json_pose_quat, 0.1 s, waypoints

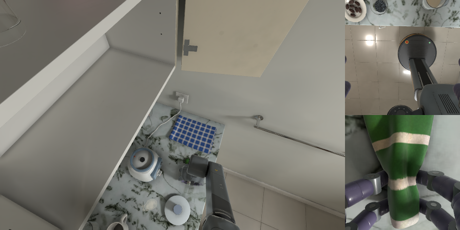R 536 -451 917, 0 0 -100, -98 -19 0, 22, tips 22 -22 175, 22 20 175, -22 21 175, -22 -20 175. L 378 234 1616, 0 0 -100, 0 -100 0, 151, tips 22 88 176, 22 -88 176, -22 -88 176, -22 88 176. Camera 566 -247 1852, 20 -50 -85, -93 -38 0
{"right": {"position": [0.536, -0.451, 0.917], "rotation": [0.001, 0.772, -0.635, 0.001], "gripper": 0.022, "thumb": [0.022, -0.022, 0.175], "index": [0.022, 0.020, 0.175], "middle": [-0.022, 0.021, 0.175], "ring": [-0.022, -0.020, 0.175]}, "left": {"position": [0.378, 0.234, 1.616], "rotation": [0.000, 1.000, 0.000, 0.000], "gripper": 0.151, "thumb": [0.022, 0.088, 0.176], "index": [0.022, -0.088, 0.176], "middle": [-0.022, -0.088, 0.176], "ring": [-0.022, 0.088, 0.176]}}

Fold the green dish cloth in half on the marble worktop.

{"right": {"position": [0.536, -0.451, 0.916], "rotation": [-0.003, 0.773, -0.634, 0.003], "gripper": 0.084, "thumb": [0.022, -0.059, 0.176], "index": [0.022, 0.059, 0.176], "middle": [-0.022, 0.058, 0.176], "ring": [-0.022, -0.059, 0.176]}}
